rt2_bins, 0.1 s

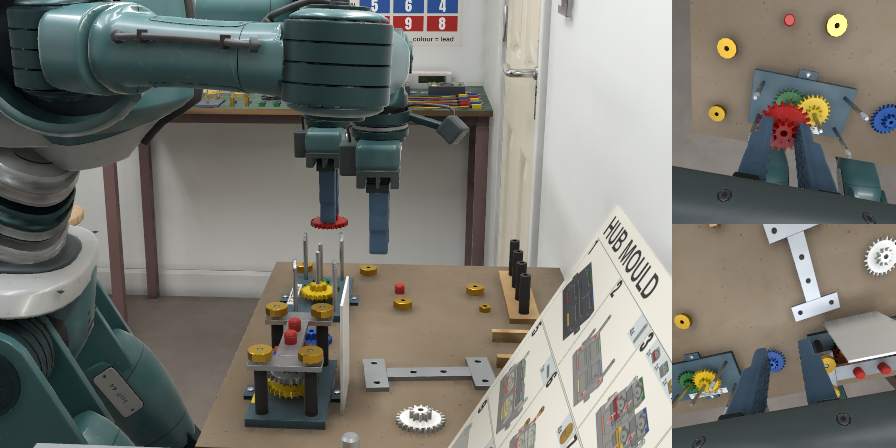R 370 -119 151, 0 0 -100, -15 -99 0, 28. L 326 102 124, 1 0 -100, -18 -98 0, 22. Base. Camera 248 -1188 485, 6 96 -28, 100 -7 -1

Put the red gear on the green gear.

0 128 128 128 128 128 128 191 126 126 122 127 128 126 255 128 128 128
